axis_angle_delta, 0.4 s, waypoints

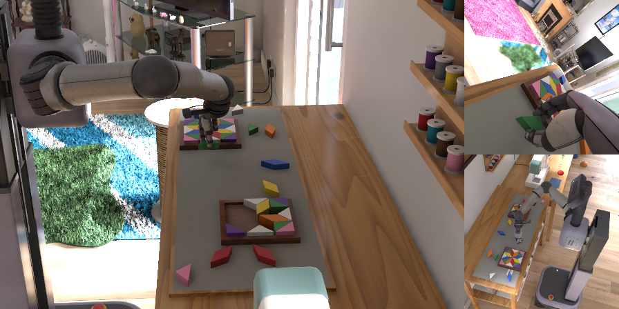R 415 35 60, 0 -2 -100, -22 98 -2, 19, tips 12 23 105, 20 55 105, 5 55 106, -8 35 50. Base. Camera 407 -1634 839, 4 90 -44, 100 -5 -1

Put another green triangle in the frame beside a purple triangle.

position: 3.1 -16.9 1.8; rotation: -0.27 0.00 -0.96 28.3; gripper: 0.4; thumb: 0.1 0.7 -0.1; index: -0.1 -0.4 -0.1; middle: 0.0 -0.3 -0.1; ring: 0.0 0.0 0.0
base: 0.0 0.0 0.0
